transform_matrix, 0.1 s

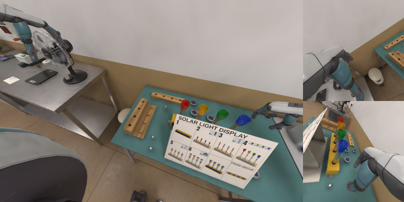R 629 -439 211, -1 2 -100, 49 87 1, 39, tips 21 16 153, 22 96 155, 9 54 93. L 441 627 498, 0 0 -100, -100 -1 0, 119, tips 21 14 152, 30 -130 154, 6 -130 154. Base. Camera 158 27 692, 62 23 -75, 35 -94 0
right matrix: -0.872 0.490 -0.009 0.629 0.490 0.872 0.017 -0.439 0.016 0.010 -1.000 0.211; gripper: 0.039; thumb: 0.021 0.016 0.153; index: 0.022 0.096 0.155; middle: 0.009 0.054 0.093
left matrix: 0.005 -1.000 0.004 0.441 -1.000 -0.005 -0.001 0.627 0.001 -0.004 -1.000 0.498; gripper: 0.119; thumb: 0.021 0.014 0.152; index: 0.030 -0.130 0.154; middle: 0.006 -0.130 0.154
base: 0.000 0.000 0.000

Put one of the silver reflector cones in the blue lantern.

right matrix: -0.859 0.513 -0.005 0.612 0.513 0.859 0.009 -0.448 0.009 0.005 -1.000 0.162; gripper: 0.026; thumb: 0.021 0.026 0.153; index: 0.023 0.085 0.155; middle: 0.008 0.054 0.093
left matrix: 0.006 -1.000 0.003 0.441 -1.000 -0.006 -0.001 0.628 0.001 -0.003 -1.000 0.498
